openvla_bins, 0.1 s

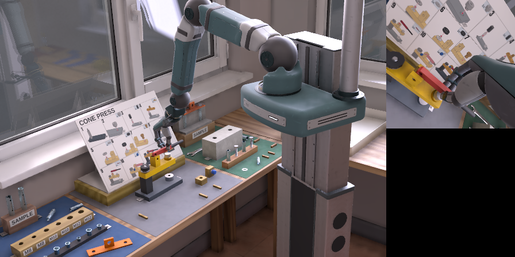R -110 72 2156, 15 92 35, -73 -13 67, 7, tips 15 34 124, 23 56 125, 6 57 125. Base. Camera 1070, -5 -92 -39

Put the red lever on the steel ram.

129 129 128 131 126 131 0 128 128 128 128 128 128 128 128 128 128 128 128
